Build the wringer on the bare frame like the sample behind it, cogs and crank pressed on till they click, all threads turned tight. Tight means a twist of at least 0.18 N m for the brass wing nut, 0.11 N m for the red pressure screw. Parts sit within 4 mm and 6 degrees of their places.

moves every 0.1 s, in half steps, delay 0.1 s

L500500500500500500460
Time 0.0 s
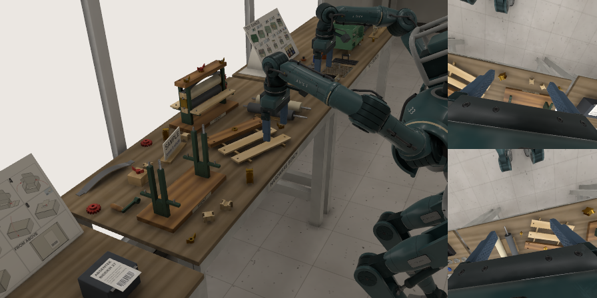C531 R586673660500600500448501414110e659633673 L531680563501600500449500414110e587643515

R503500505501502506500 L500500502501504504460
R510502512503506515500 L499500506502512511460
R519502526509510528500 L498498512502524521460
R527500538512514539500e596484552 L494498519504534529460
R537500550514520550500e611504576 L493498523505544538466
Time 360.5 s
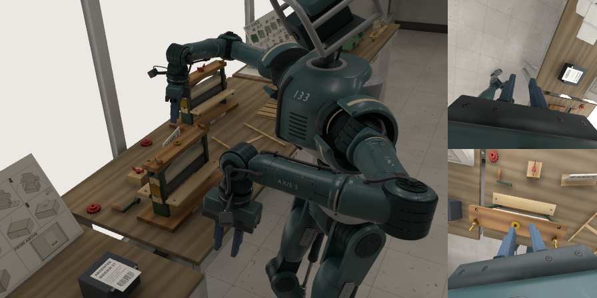C531 R452676585483598496512506599028e499639650 L492677430484599497410487543028e567626397

R419502545500520490500
R399504553500524488500
R393514556502526488500
R397532557502526488500
R420568543502520492500
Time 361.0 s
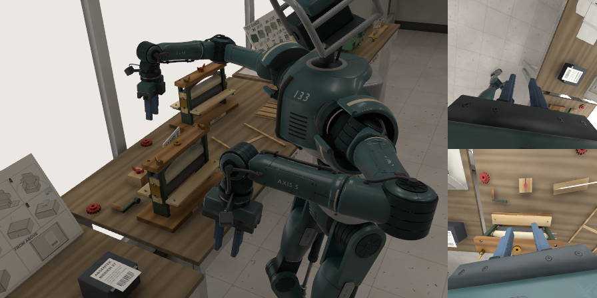C531 R427679599493600499534503594038e488640641 L492677430484599497410487543028e567626397

R445604532501514494500
R463620521503508496500
R470628516502508498500
R475628513502506500500
R477626514502506500500
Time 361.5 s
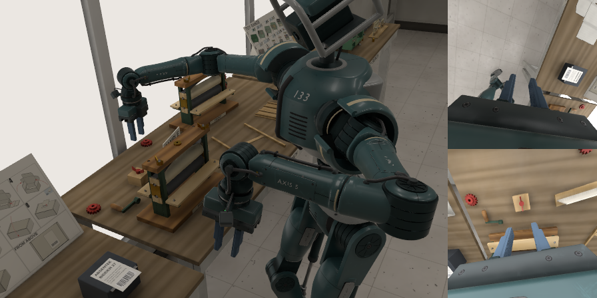C531 R414708606499600500544500590038e483650634 L492677430484599497410487543028e567626397

R480604510500504500500
R484574507500504500500
R491544504
R498520502
R500506500
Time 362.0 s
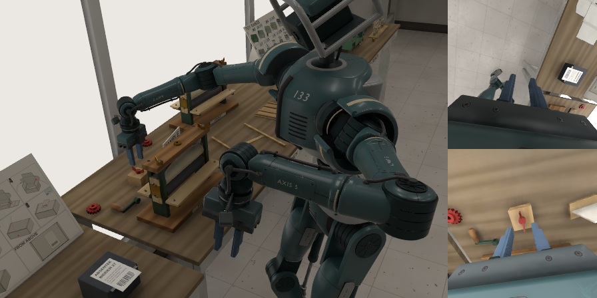C531 R410729608500600501547499588038e480658628 L492677430484599497410487543028e567626397

hold
R498500500
hold
R500500500
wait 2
R500520500500500498500
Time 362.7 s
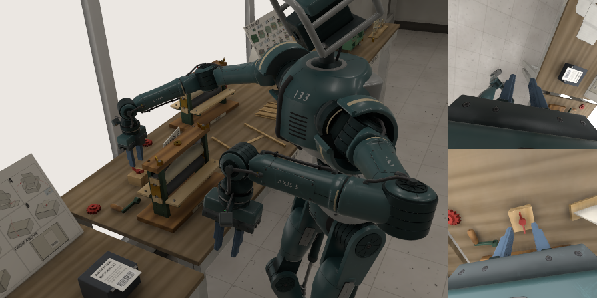C531 R410730608500600501547499588038e480658628 L492677430484599497410487543028e567626397

R500538502
R500542500
R500536500
R500526500
R500516500500500500462
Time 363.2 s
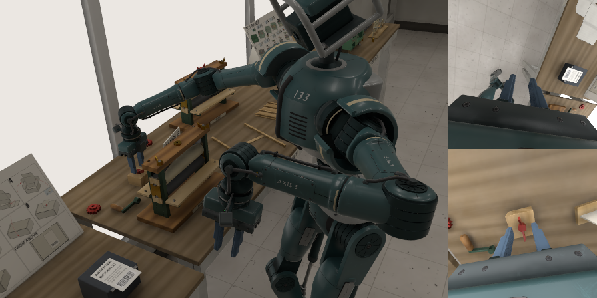C531 R410739608501600501547499588038e479662624 L492677430484599497410487543028e567626397

hold
R500502500
hold
hold
hold
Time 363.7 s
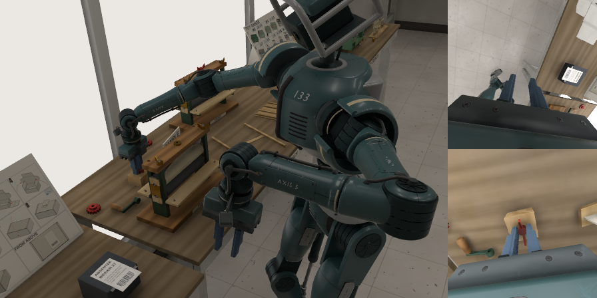C531 R410740609501600501547499588016e479662624 L492677430484599497410487543028e567626397

R500496500
R500476500
R500456500e503474517
R500450500
R500454498
R500474500
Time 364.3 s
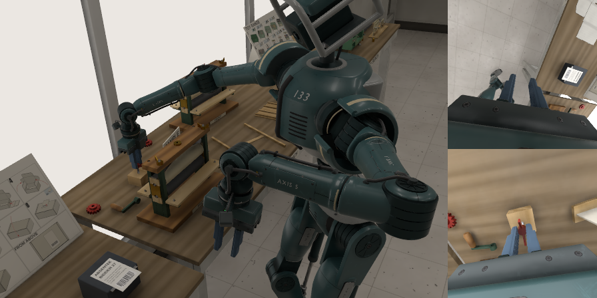C531 R410732609501600501547499588016e480658627 L492677430484599497410487543028e567626397

R500492500
hold
hold
R503484496500488500500
R506466493500476500500
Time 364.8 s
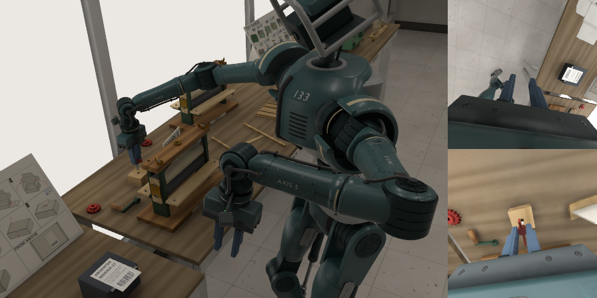C531 R410728608501600501544499590016e480656628 L492677430484599497410487543028e567626397

R510444490500466500500
R515426487500454500500
R518406483500440500500
R520392480498430500500
R523382478498424498500
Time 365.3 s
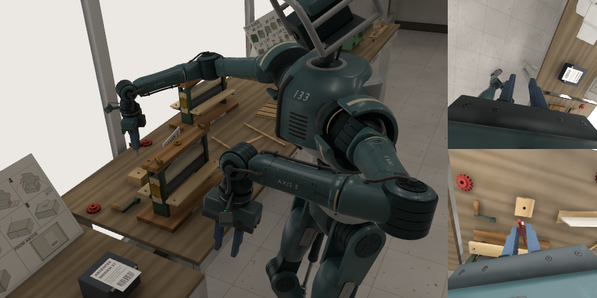C531 R414705604500600501496499600016e483648634 L492677430484599497410487542028e567626397

R523382476500422498500
R524396474500418500500
R525420477500418500500
R525454479500418498500
R525482477500416498500
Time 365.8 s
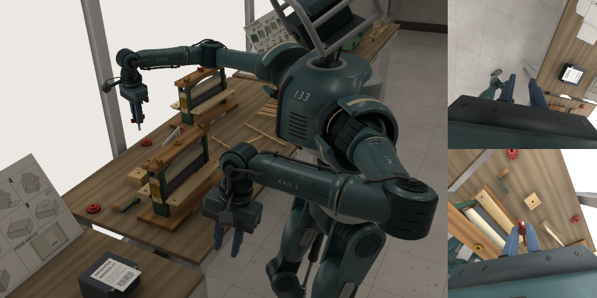C531 R421681598500600502428498569016e483640636 L492677430484599497410487543028e567626397

R524496474498416500500
R525500477498416500500
R525500477500416500500e503494505
R525500477500416500500e503490505
R525500477500416500500e504500503
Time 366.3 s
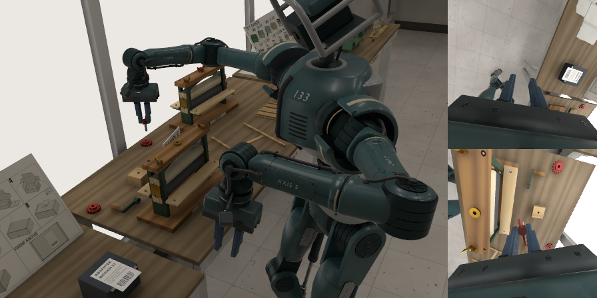C531 R427680591499600501400499496016e485639638 L492677430484599497410487543028e567626397

R525500477500416498500e502500502
R525500477500418498500
R524500474498418500500
R525500477498416500500
R525500477500416500500
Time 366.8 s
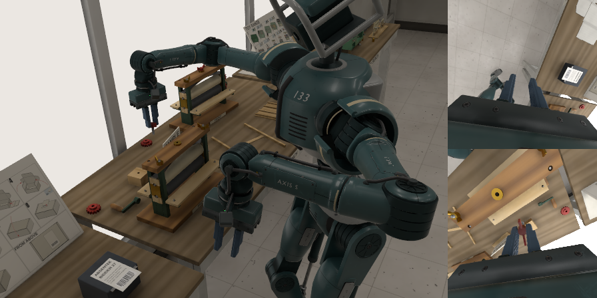C531 R434680584499600500433500426016e485639638 L492677430484599497410487543028e567626397

R525500477500416500500
R525500477500418498500
R526500475500416498500
R526500475498418500500
R525500477498418500500
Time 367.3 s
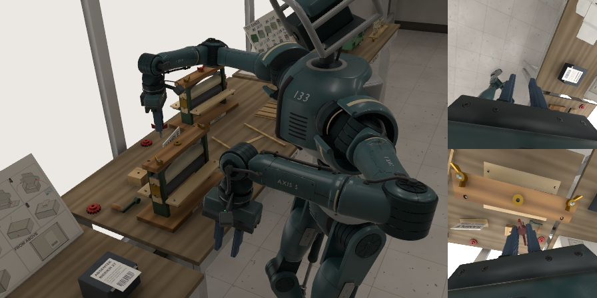C531 R441680578499600500506500400016e485640637 L492677430484599497410487543028e567626397

R522500480500422500500e496492497
R518500481500434500500e498496498
R516498483500446500500e496498497
R513500488500460500500
R507500493500472500500
